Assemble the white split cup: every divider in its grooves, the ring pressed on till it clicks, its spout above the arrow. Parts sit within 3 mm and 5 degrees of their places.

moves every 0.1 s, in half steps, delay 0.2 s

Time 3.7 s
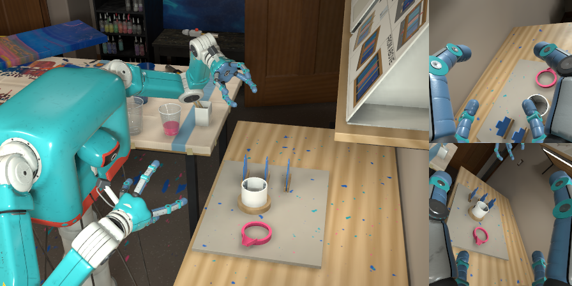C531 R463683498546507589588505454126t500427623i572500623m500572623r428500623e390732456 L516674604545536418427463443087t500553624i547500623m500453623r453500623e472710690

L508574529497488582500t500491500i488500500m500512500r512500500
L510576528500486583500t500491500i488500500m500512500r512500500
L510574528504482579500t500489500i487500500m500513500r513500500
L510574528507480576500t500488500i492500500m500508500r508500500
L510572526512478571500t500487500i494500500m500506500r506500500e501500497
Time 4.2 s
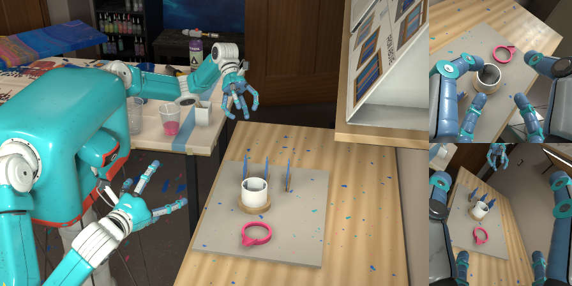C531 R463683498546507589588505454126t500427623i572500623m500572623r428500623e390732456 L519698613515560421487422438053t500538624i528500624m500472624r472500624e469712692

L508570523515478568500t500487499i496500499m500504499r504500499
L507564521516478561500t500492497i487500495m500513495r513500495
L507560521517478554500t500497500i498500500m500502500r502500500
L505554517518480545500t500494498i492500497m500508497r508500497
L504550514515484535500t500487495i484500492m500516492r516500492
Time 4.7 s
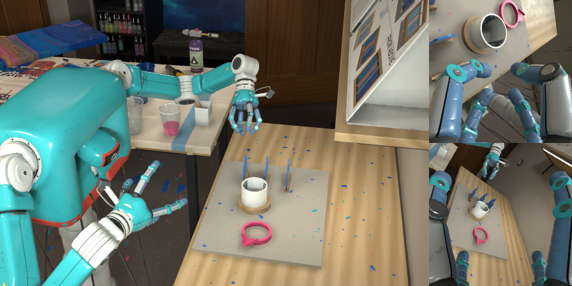C531 R463683498546507589588505454126t500427623i572500623m500572623r428500623e390732456 L520715619493571430540438433030t500524622i519500621m500481621r481500621e470711691

L502542510511490524500t500499500i500500501m500500501r500500501
L501532506506494513500t500504502i508500503m500492503r492500503
L499516503
hold
Li503500501
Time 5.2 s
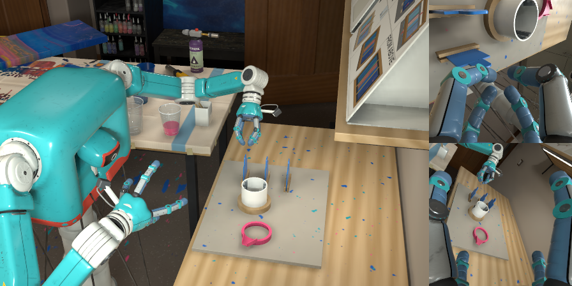C531 R463683498546507589588505454126t500427623i572500623m500572623r428500623e390732456 L521726621484574435557453432028t500522622i519500622m500481622r481500622e471712690

hold
hold
hold
hold
L498494501
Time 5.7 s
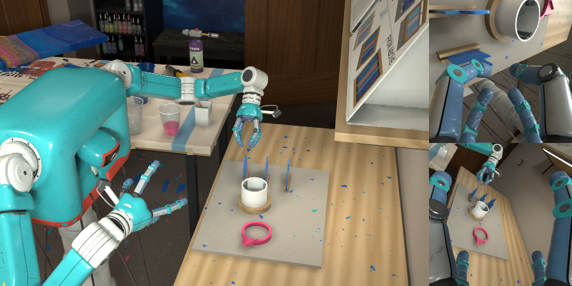C531 R463683498546507589588505454126t500427623i572500623m500572623r428500623e390732456 L521726621485575435556453432032t500523623i522500623m500478623r478500623e471712690

hold
hold
hold
L499516494
L500536489t500497500i496500500m500503500r503500500
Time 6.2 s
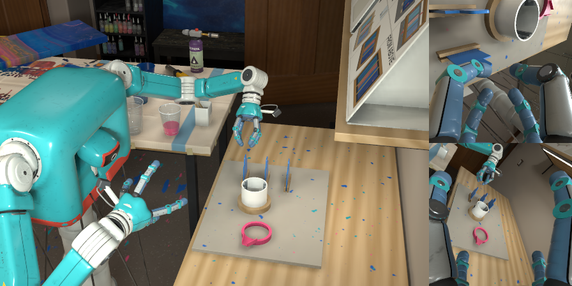C531 R463683498546507589588505454126t500427623i572500623m500572623r428500623e390732456 L521726621485575435556453432032t500523623i522500623m500478623r478500623e471712690

L499542492t500496500i495500500m500504500r504500500
L498538496t500496500i495500500e490524491
L499530498t500496500i495500500m500504500r504500500
L499522498t500496500i495500500m500504500r504500500
L500512500t500496500i495500500m500504500r504500500
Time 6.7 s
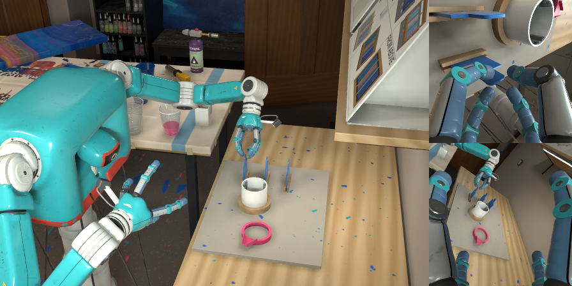C531 R463683498546507589588505454126t500427623i572500623m500572623r428500623e390732456 L521736619484575435557453432024t500519623i518500623m500481623r481500623e469717688

L498504501t500496500i495500500m500504500r504500500
Lt500496500i495500500m500504500r504500500
Lt500496500i495500499m500504500r504500500
Lt500496500i494500499m500505500r504500500
Lt500496500i495500500m500505500r505500500
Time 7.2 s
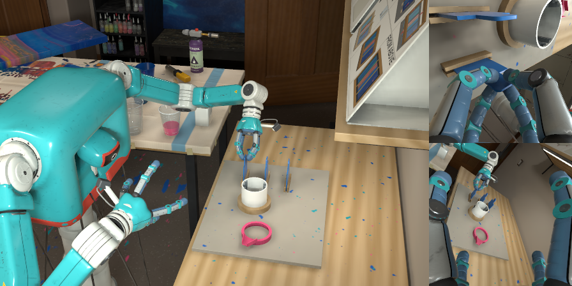C531 R463683498546507589588505454126t500427623i572500623m500572623r428500623e390732456 L521738619485575435556453432013t500512623i511500623m500487623r487500623e468717688

Lt500496500i497500500m500505500r505500500
Lt500496500i501500500m500499500r503500500
L499498498t500497498i494500497m500506497r505500497
Lt500493495i486500492m500513492r512500492
Lt500489492i479500487m500520487r519500488
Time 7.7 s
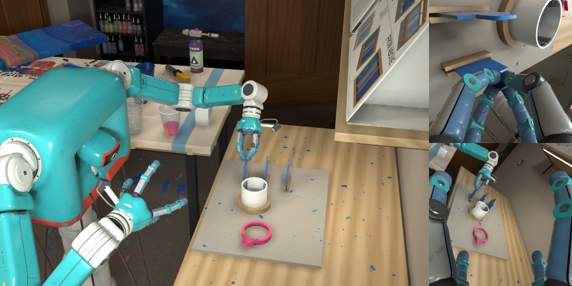C531 R463683498546507589588505454126t500427623i572500623m500572623r428500623e390732456 L521738619485575435556453432007t500509624i509500624m500489624r490500624e468717688

Lt500488492i480500486m500520487r518500488
Lt500489493i480500487m500518489r517500489
Li481500487
L498494501
L498478501
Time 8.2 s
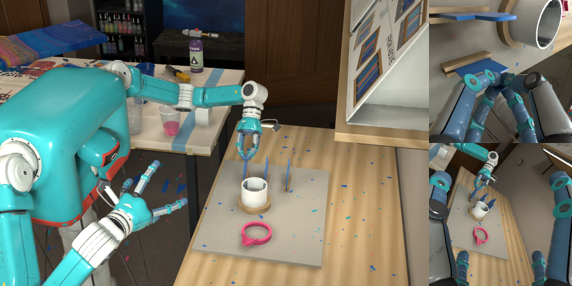C531 R463683498546507589588505454126t500427623i572500623m500572623r428500623e390732456 L521738619485575435556453432003t500508622i507500623m500491622r492500622e468717688

L497458499500498500500
L498442490500488500500
L500434480500474500500
L500430470500462500500
L498434461500454500500
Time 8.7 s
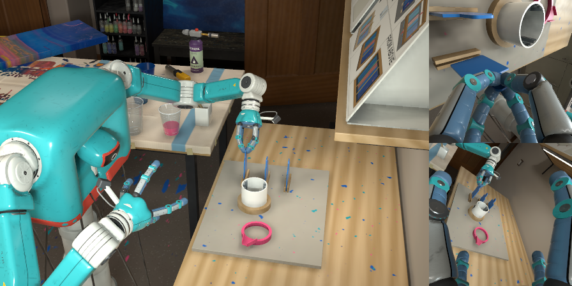C531 R463683498546507589588505454126t500427623i572500623m500572623r428500623e390732456 L521727617491575434563453438003t500508622i507500623m500491622r492500622e470714689

L498450457500446500500e505498498
L500468452500440500500e506506489
L501484447498436501500e511508480
L500494445498434501500e517510469
L499498444500434500500e525514452
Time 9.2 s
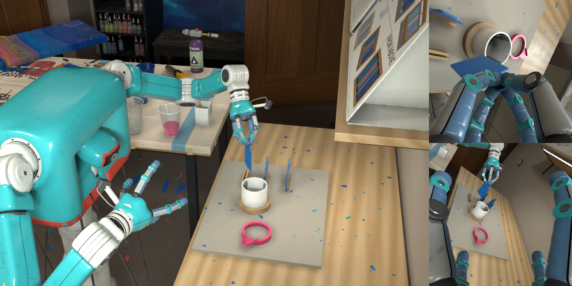C531 R463683498546507589588505454126t500427623i572500623m500572623r428500623e390732456 L522716605525575438585453477003t500508622i507500623m500491622r492500622e472713687

L502496445500434500500
L503496446497434499500
L502498449497438499500
L500498452500444500500e540484421
L501496458501448502500e542464431
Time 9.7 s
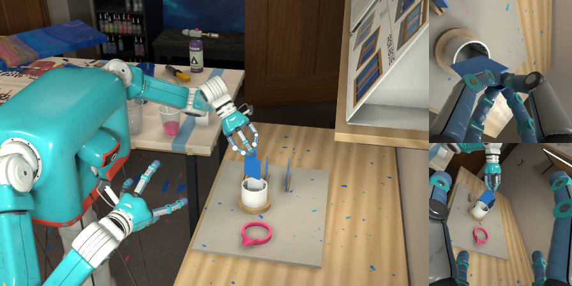C531 R463683498546507589588505454126t500427623i572500623m500572623r428500623e390732456 L524716590555574463583453530003t500508622i507500623m500491622r492500622e480715670

L500496465500456500500e534460443
L499496474500466500500e524466455
L501498487500482500500m501517489e513480475
L500498496500494500500m501517490
Lm501517490
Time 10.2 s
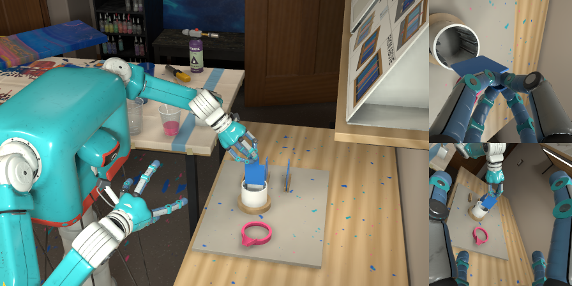C531 R463683498546507589588505454126t500427623i572500623m500572623r428500623e390732456 L524716582565575485568453556003t500508622i507500623m500491622r492500622e488707656

Lm501517490
Lm502517489
L496504500503502503500m502517489
L494510501506502504500m502517489e505486502
L496512500m502517490e506484508
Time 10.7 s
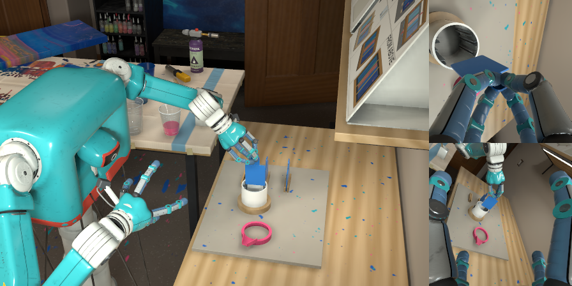C531 R463683498546507589588505454126t500427623i572500623m500572623r428500623e390732456 L524716582564575485568453556003t500508622i507500623m500491622r492500622e488707655

L498512501i480500487m502517490r516500490e502490510
L498514501m502517490e500496509
L498518501m502517489e500496511
L498528501m502517489e500494515
L498536501m502517489e500490515
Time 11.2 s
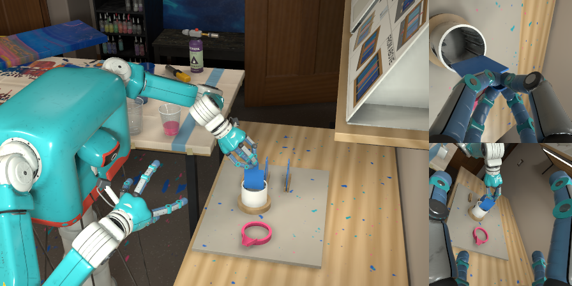C531 R463683498546507589588505454126t500427623i572500623m500572623r428500623e390732456 L524721582564576486569452555003t500508622i507500623m500491622r492500622e489704658

L498542501m502517489e499494518
L498546501m502517489e496508511
L498544501t501489494m502517489e492516508
L498536501t500492496i485500491m502513493r513500493
L498522501t500497499i495500497m501505498r504500498
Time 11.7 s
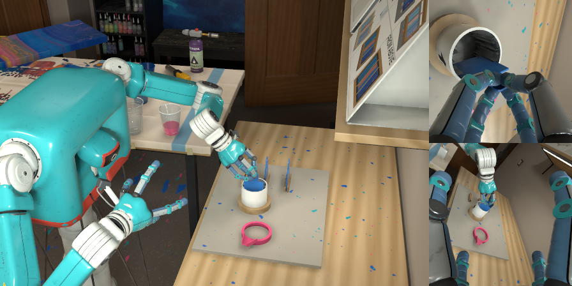C531 R463683498546507589588505454126t500427623i572500623m500572623r428500623e390732456 L524733582564576486569452555003t500508622i507500623m500491622r492500622e488705661

L498512501t500501500i501500500m500499500r499500500
Lt500502500i502500500m500498500r498500500
Lt500503499i503500499m500497499r497500499
Lt500504499i504500499m500496499r496500499
Lt500507500i509500500m500494500r493500500
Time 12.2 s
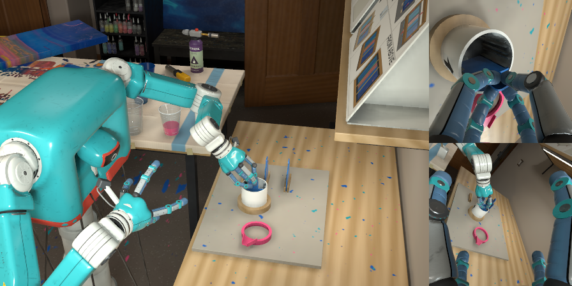C531 R463683498546507589588505454126t500427623i572500623m500572623r428500623e390732456 L524737582564576486569452555008t500510622i509500623m500489623r489500622e488706661

Lt500506501
L498494501i505500501r497500501
L498478501t500501501r499500501
L499460503500502500500t500505500i505500500m500495500r495500500
L503446512500514500500t500506500i505500500m500494500r494500500
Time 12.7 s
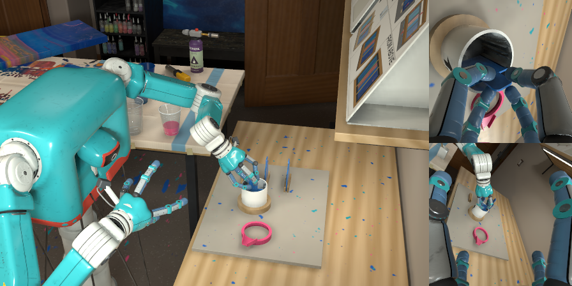C531 R463683498546507589588505454126t500427623i572500623m500572623r428500623e390732456 L524735582564576486569452555021t500517623i517500623m500483623r483500623e488706661

L507442521498526501500t500505500
L512456532498538501500
L515474539498546501500
L516488546497554499500i501500500
L517496549497560499500
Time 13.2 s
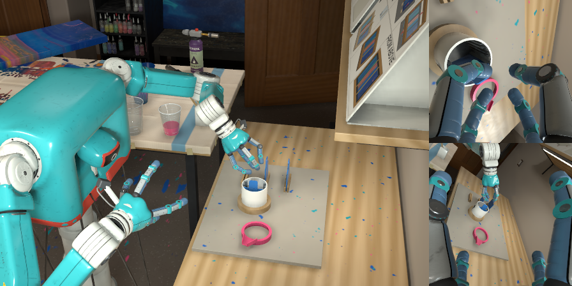C531 R463683498546507589589505454126t500427623i572500623m500572623r428500623e390732456 L526724588557576469581453535032t500523623i522500623m500477623r477500623e486698675

L522498554496562500500
L524498555496564500500
L523496553497564499500
L522496549497562499500
L521498548496562500500
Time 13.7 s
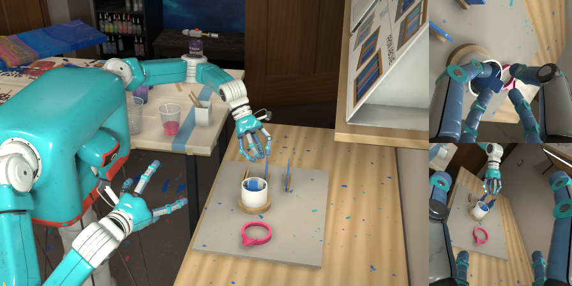C531 R463683498546507589589505454126t500427623i572500623m500572623r428500623e390732456 L532723602531575441587453486032t500523623i523500623m500477623r477500623e477690694

L521502548496562500500
L519506544497558499500
L517510538497554499500
L514510531497546499500
L511510526497536499500
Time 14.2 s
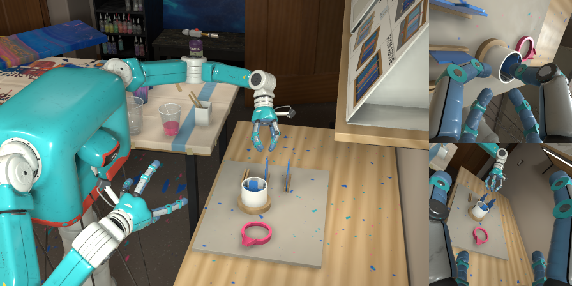C531 R463683498546507589588505454126t500427623i572500623m500572623r428500623e390732456 L537725614495573432568452445032t500523623i523500623m500477623r477500623e479693690

L507506516499522498500
L501502506
hold
hold
L498514495500500500500
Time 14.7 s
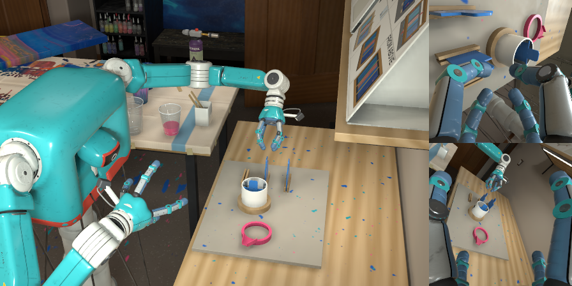C531 R463683498546507589588505454126t500427623i572500623m500572623r428500623e390732456 L538727617484572433557451434032t500523623i523500623m500477623r477500623e482694685

L494532487t500496500i496500500m500503500r503500500
L494540487500502500500t500495500i495500500m500504500r504500500
L497536493i495500500m500504500
L499530498t500495500i495500500m500504500r504500500
L497520499t500495500i495500500m500504500r504500500
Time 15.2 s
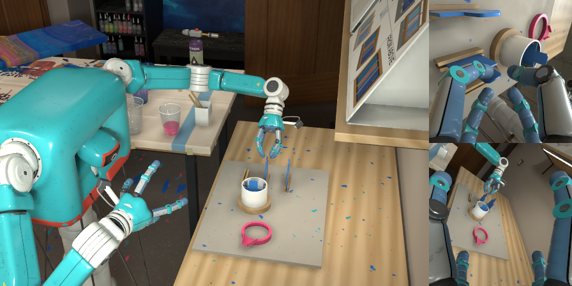C531 R463683498546507589588505454126t500427623i572500623m500572623r428500623e390732456 L538735615483572433557451433025t500518623i519500623m500480623r480500623e482697684

L498510501t500495500i495500500m500504500r504500500
L498502501t500495500i494500500m500505500r504500500
Lt500495500i494500500m500505500r504500500
L498498501t500495500i494500500m500505500r505500500
Lt500495500i494500499m500505500r505500500
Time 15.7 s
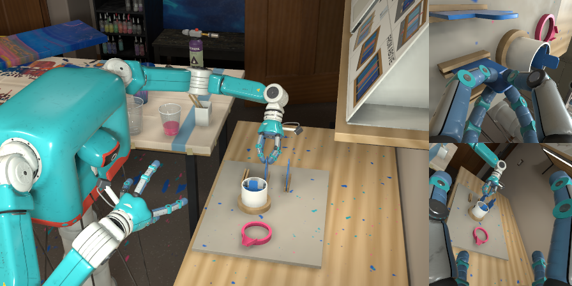C531 R463683498546507589588505454126t500427623i572500623m500572623r428500623e390732456 L538738615483572433557451433012t500511623i512500624m500486623r485500623e482699683

Lt500495500i494500499m500505500r505500500
L498494501t500500499m500500499r501500500
L498478501t500495497i492500496m500508496r508500496
L499460498500498500500t500490493i485500490m500515491r515500491
L495442493499488498500t500486491i480500486m500520487r520500487
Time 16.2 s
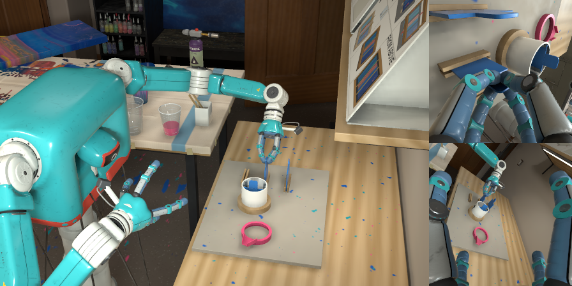C531 R463683498546507589588505454126t500427623i572500623m500572623r428500623e390732456 L538737615483572433557452433007t500508623i508500624m500489623r489500624e482698684

L490432487500478500500m500518489r518500489
L486430484500468500500
L486434478500460500500t500488493r516500490
L483452477500454500500
L482468473500450500500
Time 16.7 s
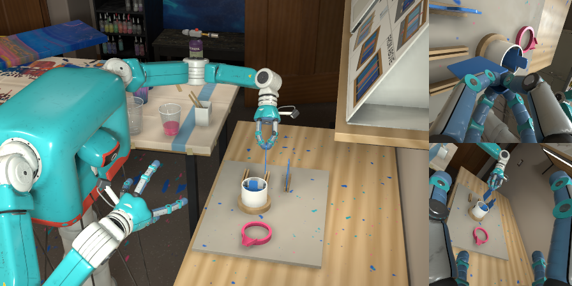C531 R463683498546507589589505454126t500427623i572500623m500572623r428500623e390732456 L536720611499572431570451448003t500507622i507500623m500491622r491500622e479691691

L481484471500446500500
L480492469498442501500
L478498466498440501500
L478498466498440501500e511502486
L481498467500440500500
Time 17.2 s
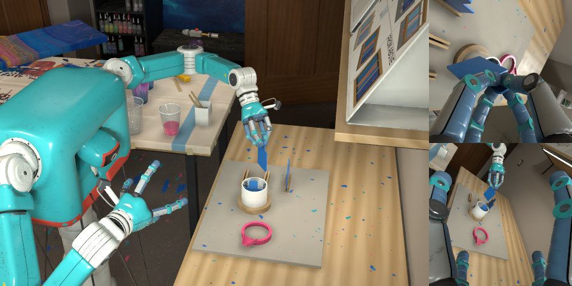C531 R463683498546507589589505454126t500427623i572500623m500572623r428500623e390732456 L532717604534572440586451489003t500507622i507500623m500491622r491500622e475684697

L483496466500440500500
L484496468498444501500
L485496472498446501500
L486496473500450500500
L487496475500456500500
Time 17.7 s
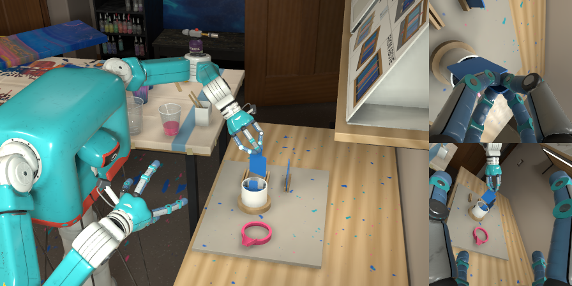C531 R463683498546507589588505454126t500427623i572500623m500572623r428500623e390732456 L528716595559572464580451535003t500507622i507500623m500491622r491500622e483690685

L488496479500464500500
L491498484500472500500
L494498492500484500500
hold
hold
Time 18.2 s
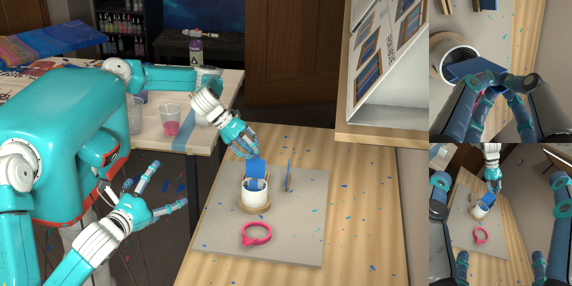C531 R463683498546507589588505454126t500427623i572500623m500572623r428500623e390732456 L526716591567572483566451557003t500507622i507500623m500491622r491500622e489693670

L501504502502498499500
L501510502504494498500
L501514502i481501487m501516490r516501490
L501514502
L499516503i481501487m501516490r516501490
